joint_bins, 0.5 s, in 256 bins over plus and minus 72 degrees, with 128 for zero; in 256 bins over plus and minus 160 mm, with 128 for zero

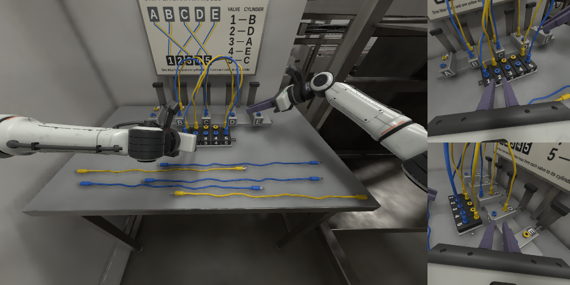R joints 75 37 -64 62 105 -55 -43, 709 -164 123, 47 65 -59, 81 -58 1, 21. L joints 95 39 -103 123 35 -70 85, 555 91 92, 77 -15 -62, -21 -98 -3, 21. Torso joints 308. Base. Head 0 43. Camera 153 0 443, 73 0 -68, 0 -100 0

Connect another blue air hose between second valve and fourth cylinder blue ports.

145 133 116 132 120 87 128 43 144 131 132 108 203 135 57 43 127 128 128 128 128 128
